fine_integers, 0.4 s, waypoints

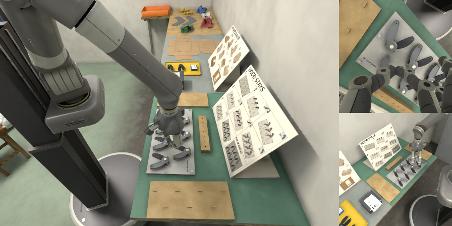R 402 -237 905, -1 2 -100, -35 94 3, 0, tips 0 -11 176, 30 99 174, 0 7 178, -30 99 174. Base. Camera 307 -674 1485, 16 71 -68, 96 -27 -6
40180,-23679,90465,5595,-30827,-407,0,0,-1072,17555,3034,9911,17406,0,726,17799,-3034,9922,17383,0,0,0

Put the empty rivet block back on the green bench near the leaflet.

42820,-21785,91480,-5827,-30918,-292,0,0,-971,17456,3034,10677,17004,0,322,17597,-3034,10692,16991,-1,-2,-2
